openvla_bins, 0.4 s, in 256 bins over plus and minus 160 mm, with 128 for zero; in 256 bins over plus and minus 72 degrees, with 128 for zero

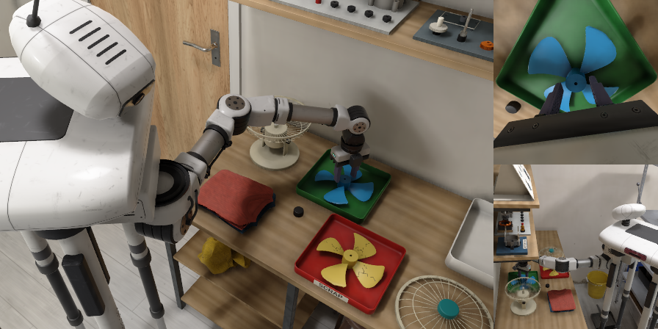R 316 36 1432, 0 73 68, 93 -25 26, 50. Base. Camera 1059, 0 -73 -69

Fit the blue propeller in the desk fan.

128 138 137 128 128 128 116 128 128 128
